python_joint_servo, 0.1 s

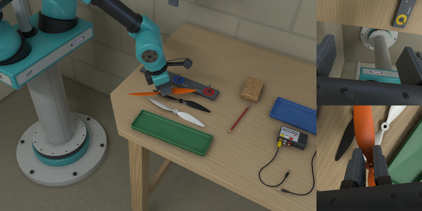R joints -19 52 90 -21 30 -10, 721 -27 890, 22 22 -95, 70 -72 0, 15. L joints -11 24 99 -22 62 22, 598 259 1080, 0 0 -100, 0 -100 0, 94. Camera 1141 -767 1658, -37 61 -71, 84 54 3
right.servo_j([-0.325, 0.901, 1.577, -0.375, 0.515, -0.171])
right.gripper.move(0.015)
left.servo_j([-0.187, 0.424, 1.735, -0.390, 1.083, 0.388])
left.gripper.move(0.094)

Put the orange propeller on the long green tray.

right.servo_j([-0.269, 0.936, 1.518, -0.499, 0.511, 0.091])
right.gripper.move(0.000)
